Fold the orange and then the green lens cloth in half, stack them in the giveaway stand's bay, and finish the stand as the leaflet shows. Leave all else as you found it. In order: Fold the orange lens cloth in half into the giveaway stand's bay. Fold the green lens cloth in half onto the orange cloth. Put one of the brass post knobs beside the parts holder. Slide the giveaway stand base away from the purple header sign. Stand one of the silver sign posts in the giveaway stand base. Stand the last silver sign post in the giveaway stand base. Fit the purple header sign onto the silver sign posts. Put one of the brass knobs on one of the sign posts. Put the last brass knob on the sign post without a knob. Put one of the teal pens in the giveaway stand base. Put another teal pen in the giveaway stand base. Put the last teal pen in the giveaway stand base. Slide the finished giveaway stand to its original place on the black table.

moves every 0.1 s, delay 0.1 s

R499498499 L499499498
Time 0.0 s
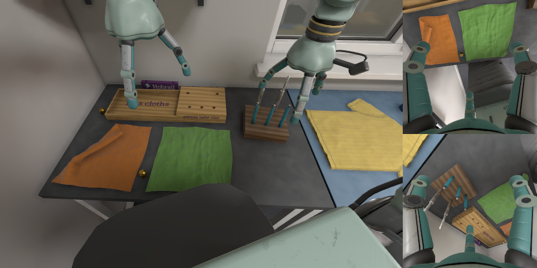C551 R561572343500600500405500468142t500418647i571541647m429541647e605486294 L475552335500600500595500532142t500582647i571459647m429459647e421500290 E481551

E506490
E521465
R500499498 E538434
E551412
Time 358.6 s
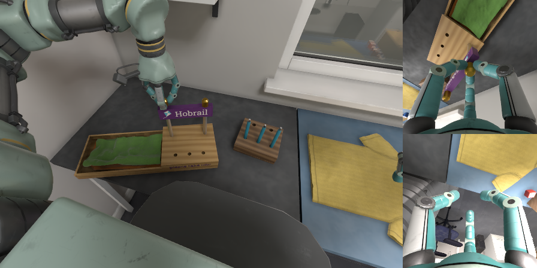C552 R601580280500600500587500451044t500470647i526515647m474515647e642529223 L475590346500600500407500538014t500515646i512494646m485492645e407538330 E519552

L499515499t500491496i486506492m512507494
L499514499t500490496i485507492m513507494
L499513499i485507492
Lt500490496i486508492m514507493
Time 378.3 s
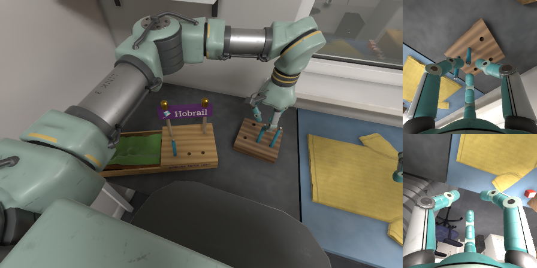C552 R601580280500600500587500451044t500470647i526515647m474515647e641529223 L551607341501600500417500556025t500520647i518490647m482489647e480546338 E519552

L499518498t500495500i495503500m504503500
L499508499t500495500i495503500m504503500
Lt500495500i495503500m504503500
Lt500495500i495503500m505502500
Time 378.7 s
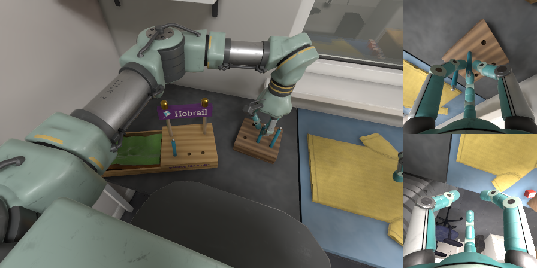C552 R601580280500600500587500451044t500470647i526515647m474515647e641529223 L551613340500600499417500556013t500513647i512493647m486492647e481551338 E519552

Lt500495500i495503500m505502500
Lt500499499i498501499m501501499
Lt500496497i493504495m506504496
Lt500492495i488507492m511507493
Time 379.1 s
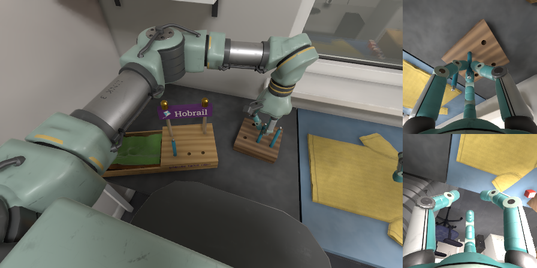C552 R601580280500600500587500451044t500470647i526515647m474515647e641529223 L551613341500600499417500556008t500511647i510494648m488493647e481551338 E519552

Lt500489494i486508491m514508491
L499496499t500490495m514507492
L498491499
L499482499
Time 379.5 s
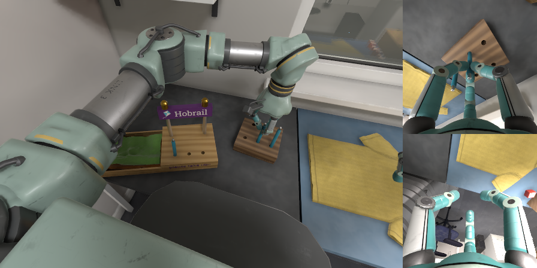C552 R601580280500600500587500451044t500470647i526515647m474515647e641529223 L551613341500600499417500556006t500510646i509495646m489494646e481551338 E519552

L499471499
L496464498
L490460494
L479465488500502500500
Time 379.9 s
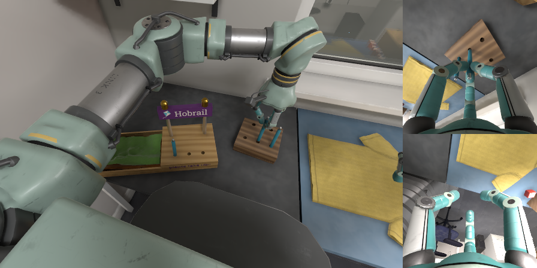C552 R601580280500600500587500451044t500470647i526515647m474515647e641529223 L551604340500600499417500556006t500510646i509495646m489494646e481546338 E519552

L466474481500503500500
L455484475500505500500
L447492472500505500500
L442495473500506500500
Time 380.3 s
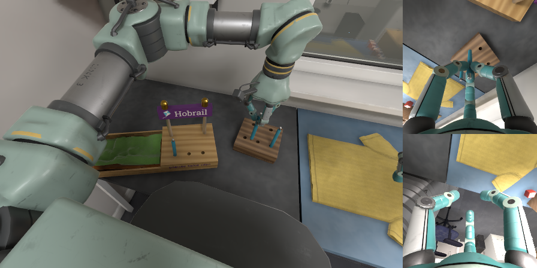C552 R601580280500600500587500451044t500470647i526515647m474515647e641529223 L540596335500600500419500559006t500510646i509495646m489494646e472540340 E519552

L439497478500506500500
L437498485500506500500
L435498491499506500500
L434498495499505500500
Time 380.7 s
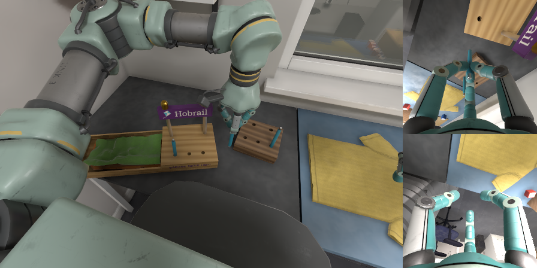C552 R601580280500600500587500451044t500470647i526515647m474515647e641529223 L521595328500600500424500564006t500510646i509495646m489494646e455540342 E519552

L433498496499505500500
L438500497500505501500
L445503497500505501500
L459506498500504501500
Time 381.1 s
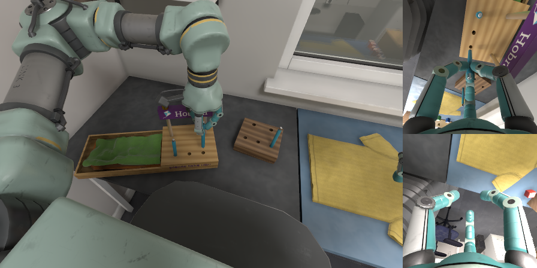C552 R601580280500600500587500451044t500470647i526515647m474515647e642529223 L500595327501600500427500569006t500510646i509495646m489494646e433540340 E519552

L474507498
L486506499
hold
hold
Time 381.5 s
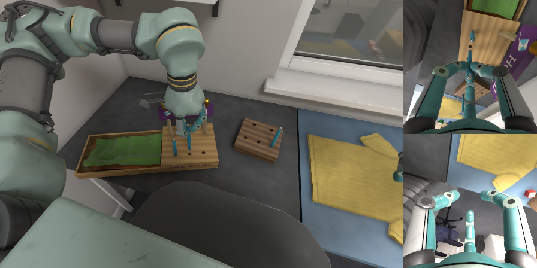C552 R601580280500600500587500451044t500470647i526515647m474515647e642529223 L492598327500600500429500571006t500510646i509495646m489494646e423541338 E519552

L499500499
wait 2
L500502498
L500506498
L500511498
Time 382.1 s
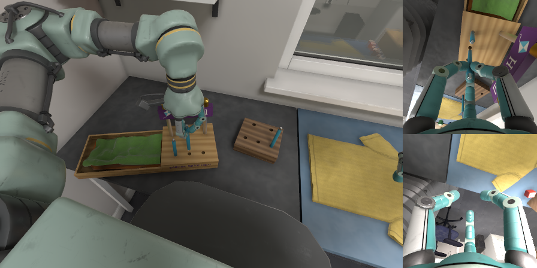C552 R601580280500600500587500451044t500470647i526515647m474515647e642529223 L492598327500600500429500571006t500510646i509495646m489494646e422542337 E519552

L500514499
L500516499
L499518500
L499519500
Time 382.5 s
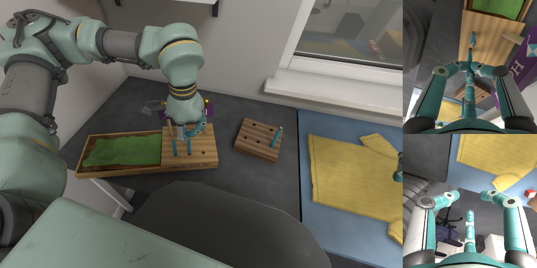C552 R601580280500600500587500451044t500470647i526515647m474515647e642529223 L492603326500600500429500571006t500510646i509495646m489494646e423545338 E519552

L499521500
L499518500
L499514500
L499508499
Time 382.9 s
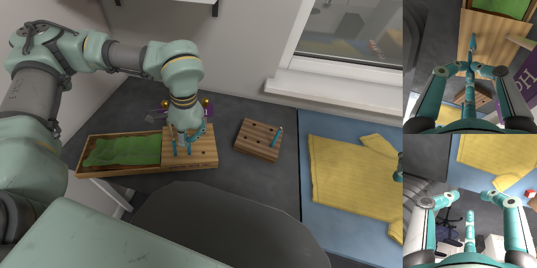C552 R601580280500600500587500451044t500470647i526515647m474515647e642529223 L492610327500600500429500571006t500510646i509495646m489494646e423549338 E519552

L499504499
hold
hold
hold
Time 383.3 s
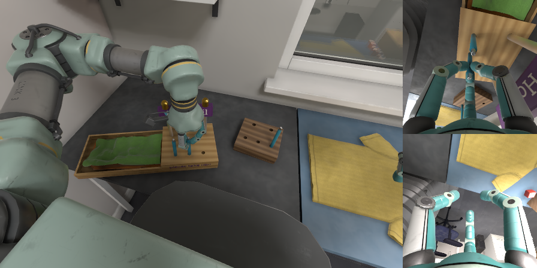C552 R601580280500600500587500451044t500470647i526515647m474515647e642529223 L492612327500600500429500571006t500510646i509495646m489494646e423551338 E519552

Lt500493497i491506495m510505495
Lt500498499i497502498m503502498
Lt500501500i501500500m499500500
Lt500502500i502499500m498499500
Lt500503500i503498500m497498500
Lt500504500i503498500m497498500
Lt500512500i511493500m490494500
Lt500512500i511494500
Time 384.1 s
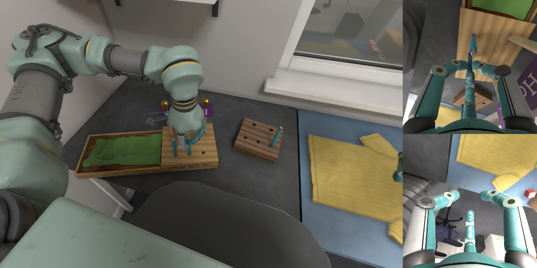C552 R601580280500600500587500451044t500470647i526515647m474515647e642529223 L492612327500600500429500571013t500514646i512493646m486493646e423551338 E519552

Li509495500
Lt500504500
hold
hold
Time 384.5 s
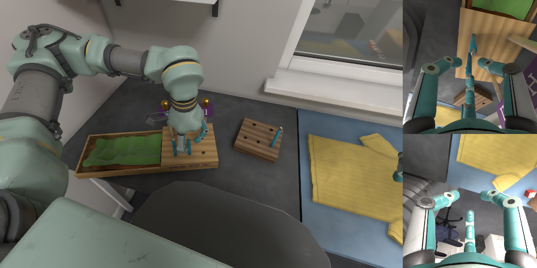C552 R601580280500600500587500451044t500470647i526515647m474515647e642529223 L492612327500600500429500571036t500526646i523487646m477487646e423551338 E519552

L499497499t500501500
L499490499
L500481500
L506470500500501500500
L516462501
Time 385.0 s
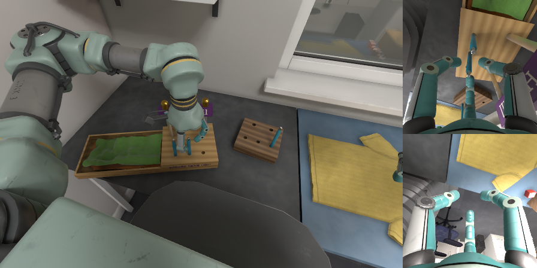C552 R601580280500600500587500451044t500470647i526515647m474515647e642529223 L492610327500600500429500571037t500526646i523487647m477487646e423549338 E519552

L531462503500502500500
L544466505500503500500
L555472506500504500500
L561477507500504499500
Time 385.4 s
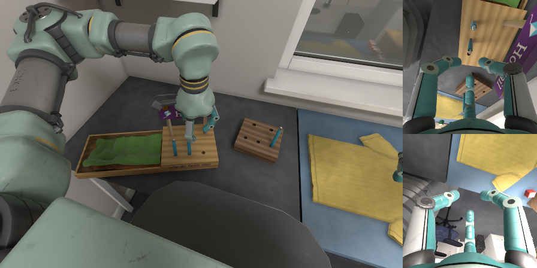C552 R601580280500600500587500451044t500470647i526515647m474515647e642529223 L500598328500600500431500572037t500527646i523487647m477487646e431542340 E519552

L564485507500504499500
L565492507501504499500
L565502507501505500500
L565509508501505500500
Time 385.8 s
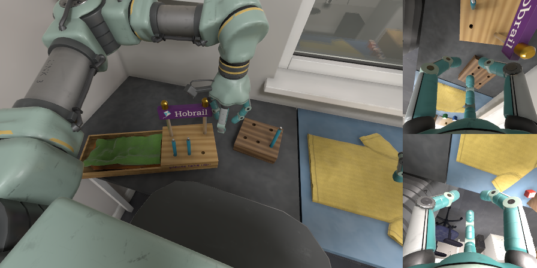C552 R601580280500600500587500451044t500470647i526515647m474515647e642529223 L520593330500600499434500575037t500527646i523487647m477487646e451537342 E519552

L565514508501504499500
L565515508501504499500
L563515507500504499500
L559514507500504499500
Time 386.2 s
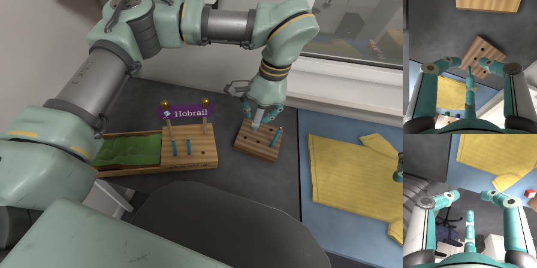C552 R601580280500600500587500451044t500470647i526515647m474515647e641529223 L542596333499600500438500578037t500527646i523487647m477487646e472539339 E519552

L548511505500503499500
L534508504501502499500
L519504502
hold
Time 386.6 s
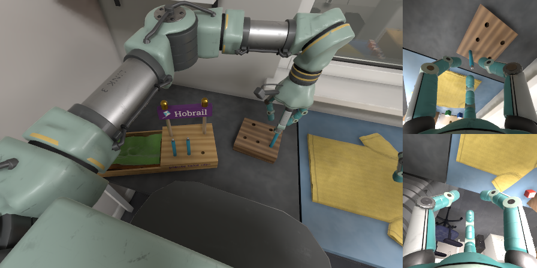C552 R601580280500600500587500451044t500470647i526515647m474515647e641529223 L559601335499600499441500581037t500527646i523487647m477487646e489541334 E519552

hold
hold
hold
hold
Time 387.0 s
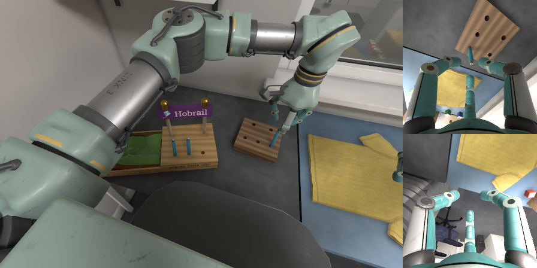C552 R601580280500600500587500451044t500470647i526515647m474515647e641529224 L562601336500600500441500581037t500527646i523487647m477487646e491542333 E519552

L499506499t500496500i496502500m504502500
L499514499
L498525500t500496500i496502500
L498530500t500496500i496502500m504502500
L498526500t500496500i496502500m504502500
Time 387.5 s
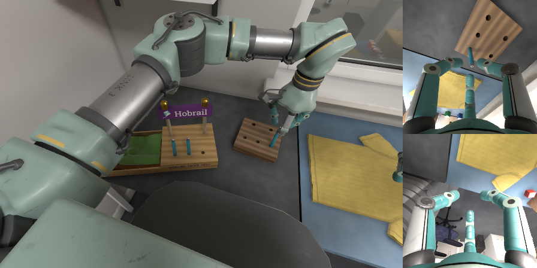C552 R601580280500600500587500451044t500470647i526515647m474515647e641529224 L562604336500600500441500581030t500523646i520489647m480489646e491544333 E519552

L499517500t500496500i496502500m504502500
L499508499t500496500i496503500m504502500
Lt500496500i496503500m504502500
Lt500496500i496503500m504502500
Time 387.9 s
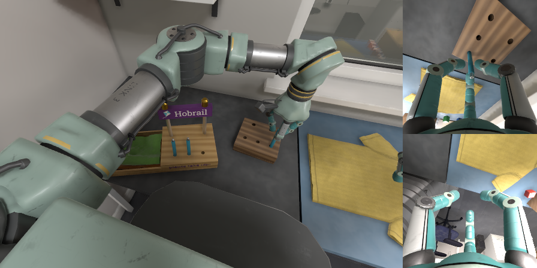C552 R601580280500600500587500451044t500470647i526515647m474515647e641529223 L562613336500600500441500581020t500518646i515491647m484491646e491549334 E519552

Lt500496500i495502500m504502500
Lt500496500i495502500m504502500
Lt500496500i495502500m504502500
Lt500501500i495503500m499500500
